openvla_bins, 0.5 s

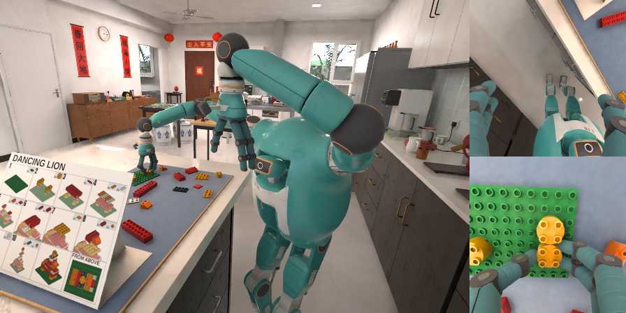R -437 73 1236, -5 95 31, 40 -27 87, 21, tips 0 -19 144, 12 19 146, -12 19 146. L -13 -4 600, -4 95 31, -57 -27 78, 126, tips 0 75 145, 12 -74 147, -12 -74 147. Base. Camera 502, 4 -95 -31

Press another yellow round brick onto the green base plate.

128 122 126 128 128 128 13 128 119 132 128 135 131 128 135 131 128 128 128 128 128 128 255 128 128 128 128 128 128 128 128 128 128 128 128
